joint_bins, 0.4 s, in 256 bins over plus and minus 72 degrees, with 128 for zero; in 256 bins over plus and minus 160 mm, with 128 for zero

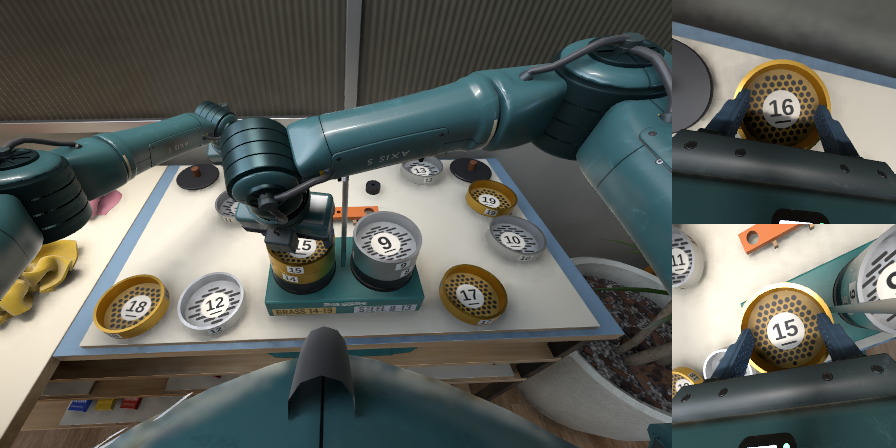R joints 98 6 -96 107 -105 91 113, 400 42 141, 38 -7 -92, -19 -98 -1, 76. L joints 81 19 -95 44 -105 51 32, 723 200 40, 50 -2 -87, 0 -100 2, 77. Torso joints 313. Base. Head -2 47. Camera 109 -3 481, 68 -2 -73, -3 -100 0

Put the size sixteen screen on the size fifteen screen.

128 128 128 128 128 128 128 139 128 128 128 128 128 128 128 187 128 128 128 128 128 128
